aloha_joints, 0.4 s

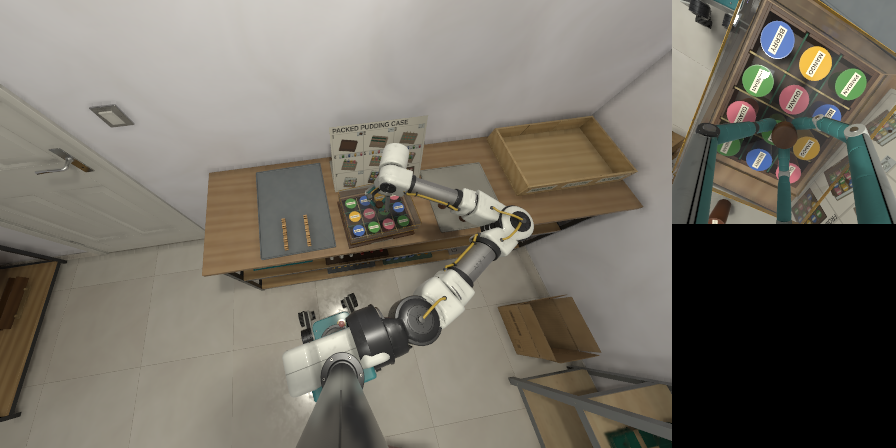R joints 94 73 -79 129 95 -99 62, 466 -337 132, 0 -1 -100, 99 -12 0, 23, tips 0 -18 199, 16 9 199, -16 10 199. Torso joints 299. Base. Camera 99 -29 980, 37 -12 -92, -32 -95 0
[1.636, 1.282, -1.379, 2.246, 1.667, -1.725, 1.086, 0.13, 0.000, -0.018, 0.199, 0.016, 0.009, 0.199, -0.016, 0.010, 0.199, 0.299, 0.000, 0.000, 0.000]

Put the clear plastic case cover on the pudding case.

[1.614, 1.283, -1.388, 2.244, 1.653, -1.709, 1.082, 0.05, 0.000, -0.014, 0.198, 0.011, 0.006, 0.197, -0.012, 0.007, 0.197, 0.299, 0.000, 0.000, 0.000]
